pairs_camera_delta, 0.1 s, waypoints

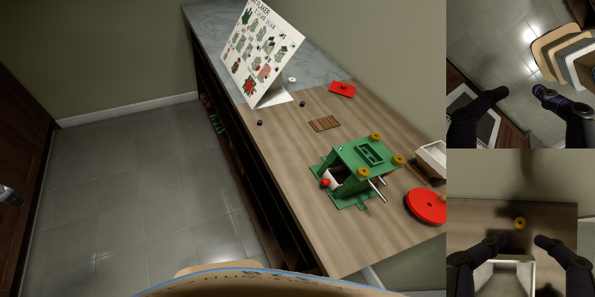R 709 20 570, 34 47 82, 32 76 -57, 35, tips 0 -26 146, 0 25 146. L -363 78 336, 0 59 80, 95 24 -18, 30, tips 0 24 146, 0 -23 146. Base. Camera 572, 0 -60 -80

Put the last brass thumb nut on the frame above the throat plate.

R: position x=+7 y=+7 z=+13 rotation rx=+0.4 ry=+0.0 rz=-0.2 grip=-1 thumb thumb_x=+0 thumb_y=+0 thumb_z=+0 index index_x=+0 index_y=+0 index_z=+1 | L: position x=-1 y=+0 z=+0 grip=-1 thumb thumb_x=+0 thumb_y=+0 thumb_z=+0 index index_x=+0 index_y=+0 index_z=+0 | base forward=-1 left=+0 turn_left=+0.0
